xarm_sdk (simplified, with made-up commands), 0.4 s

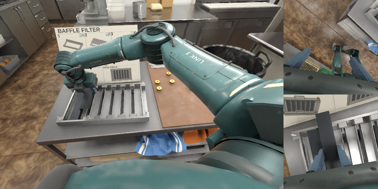R 594 -40 70, 30 -15 -94, -44 -90 0, 35. L 337 277 239, 0 1 -100, 0 -100 -1, 110. Base. Head -30 46. Camera 99 -40 491, 60 -35 -72, -50 -87 0
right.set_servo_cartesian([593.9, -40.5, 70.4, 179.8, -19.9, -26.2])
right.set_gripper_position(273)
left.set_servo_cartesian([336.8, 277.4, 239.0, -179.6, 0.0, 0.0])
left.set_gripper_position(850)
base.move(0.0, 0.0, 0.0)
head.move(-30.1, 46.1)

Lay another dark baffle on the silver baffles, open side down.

right.set_servo_cartesian([587.7, -38.7, 68.3, 179.7, -20.9, -26.2])
right.set_gripper_position(0)
left.set_servo_cartesian([336.6, 277.4, 238.9, -179.6, -0.1, 0.0])
base.move(0.0, 0.2, 0.0)
